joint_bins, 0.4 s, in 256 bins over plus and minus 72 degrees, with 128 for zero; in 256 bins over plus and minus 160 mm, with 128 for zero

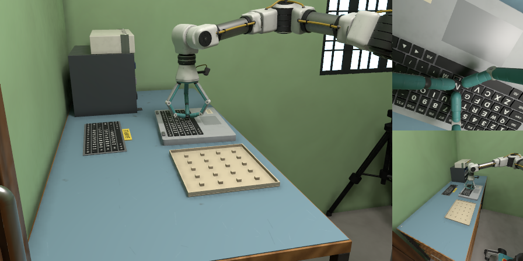R joints 115 68 -117 95 96 -81 -58, 578 -493 16, 0 0 -100, 12 99 0, 13, tips 0 -11 166, 12 6 167, -13 5 168. Torso joints 283. Base. Camera 796 733 415, -19 -93 -33, -98 20 0

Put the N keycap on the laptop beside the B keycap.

128 128 128 128 128 128 127 0 128 128 128 129 128 129 127 128 129 128 128 128 128
